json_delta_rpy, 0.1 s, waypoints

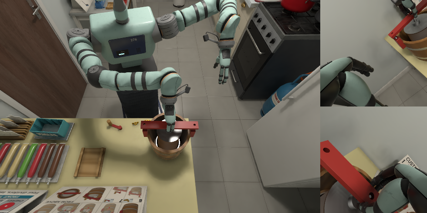R 591 98 1013, 0 -2 -100, 96 -28 0, 29, tips 12 18 104, 18 59 105, 3 60 105. L 438 371 1095, 1 0 -100, -98 17 -1, 81, tips 13 10 103, 18 -89 104, 3 -90 105. Base. Camera 856 -7 1608, -52 12 -84, 26 97 -2

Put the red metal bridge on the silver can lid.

{"right": {"position": {"x": -0.1, "y": -0.1, "z": -7.7}, "grip": 0.17, "thumb": {"thumb_x": 1.4, "thumb_y": 18.1, "thumb_z": -4.8}, "index": {"index_x": -0.5, "index_y": -13.1, "index_z": -3.6}, "middle": {"middle_x": 0.2, "middle_y": -6.3, "middle_z": -1.9}}, "left": {"position": {"x": 0.1, "y": -0.5, "z": 0.1}, "rotation": {"roll": 0.1, "pitch": 0.0, "yaw": 0.0}}, "base": {"forward": 0.3, "left": -0.6, "turn_left": 0.0}}
